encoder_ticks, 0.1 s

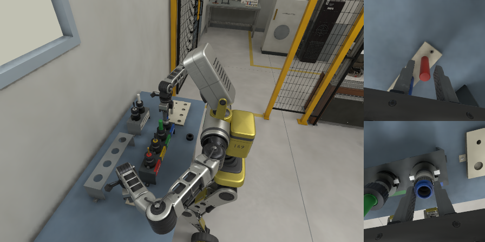R joints 112 47 -104 123 -76 84 -105, 353 -155 191, 0 0 -100, -2 -100 0, 32. L joints 90 67 -106 109 -96 75 -114, 401 314 51, 0 0 -100, 39 -92 0, 34. Torso joints 392. Base. Camera 84 749 980, 14 -74 -66, -98 -21 3
3326,2579,867,3447,1186,3004,852,32,3068,2807,839,3289,957,2897,755,34,392,0,0,2048

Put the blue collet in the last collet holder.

3314,2579,860,3451,1171,2994,856,21,3062,2806,837,3286,954,2890,753,34,392,0,0,2048
